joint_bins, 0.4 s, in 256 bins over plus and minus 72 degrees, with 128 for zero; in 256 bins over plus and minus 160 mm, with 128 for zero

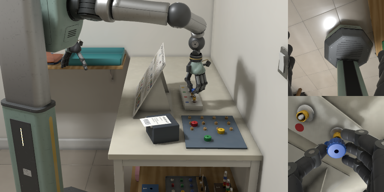R joints 69 82 -87 89 -72 -3 -150, 418 -570 96, 0 0 -100, -41 -91 0, 25, tips 0 -21 144, 23 16 145, 0 21 147, -23 15 145. L joints 95 36 -116 113 -67 -5 -105, 454 170 112, 0 0 -100, 0 -100 0, 126, tips 0 76 145, 23 -74 147, 0 -74 147, -23 -74 147. Torso joints 807. Base. Camera -1171 -1075 721, 83 41 -37, 44 -90 -1

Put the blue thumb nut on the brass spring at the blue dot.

127 127 127 126 130 128 127 20 128 128 128 128 128 128 128 128 128 128 128 128 128 128 128 128 128 128 128 255 128 128 128 128 128 128 128 128 128 128 128 128 128 128 128 128
